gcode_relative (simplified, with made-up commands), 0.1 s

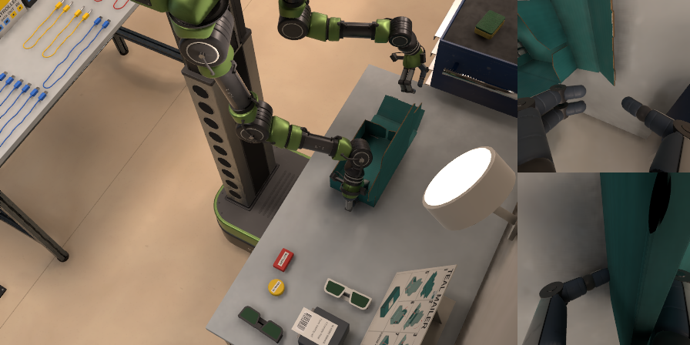R 451 -120 2, 9 11 -99, 2 99 11, 4, tips 0 1 127, 12 22 129, -12 22 129. L 462 303 119, 34 -45 -83, 22 89 -39, 45, tips 0 32 130, 12 -30 131, -12 -30 131. Base. Camera 821 -953 1832, -34 37 -86, 85 51 -12

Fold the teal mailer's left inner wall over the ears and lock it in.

T1 G91 G1 X0.0 Y0.0 Z0.0 A0.0 B0.0 C0.0 S0.0
T2 G91 G1 X0.6 Y7.8 Z-3.9 A3.0 B2.0 C1.1 S45.3
